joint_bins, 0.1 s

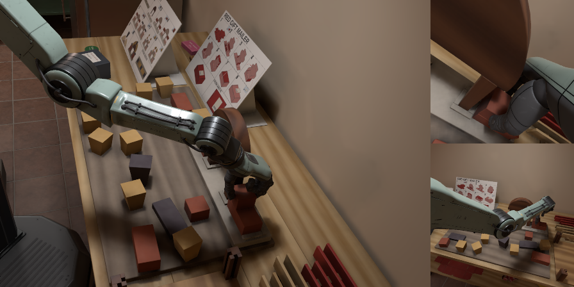R joints -9 40 49 24 -60 -43, 775 192 116, 0 -1 -100, 71 70 -1, 48, tips 20 22 149, 30 89 150, 8 89 150, -13 52 67. Torso joints 765. Base. Camera 941 -586 926, -25 73 -64, 90 41 12

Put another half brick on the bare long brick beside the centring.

128 129 126 128 129 128 75 127 117 130 129 134 129 128 134 130 128 128 128 128 128 128 128
